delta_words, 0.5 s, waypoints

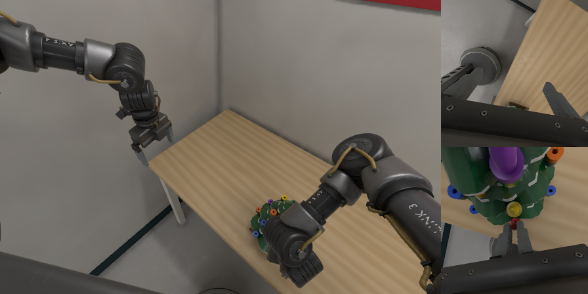R 200 699 168, 9 94 33, 97 0 -25, 11. L -206 477 421, 0 100 0, 52 0 85, 110. Base. Camera 815, 0 74 67, 100 0 0

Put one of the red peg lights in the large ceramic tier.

R right 1 down 11 away 1 tipaway 0 close 3 L right 1 B500500500
